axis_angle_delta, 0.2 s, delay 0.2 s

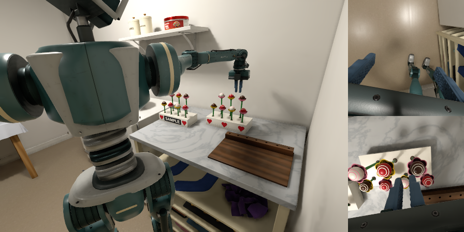R 251 -758 245, 6 -8 -100, -84 -55 0, 13. L 473 317 270, 0 0 -100, 0 -100 0, 110. Base. Camera -513 -33 508, 87 -32 -38, -38 -92 -8

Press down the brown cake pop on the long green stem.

right position: -1.8 -1.9 -0.3; rotation: -0.91 -0.41 0.00 1.0
left position: 0.0 0.0 -0.1
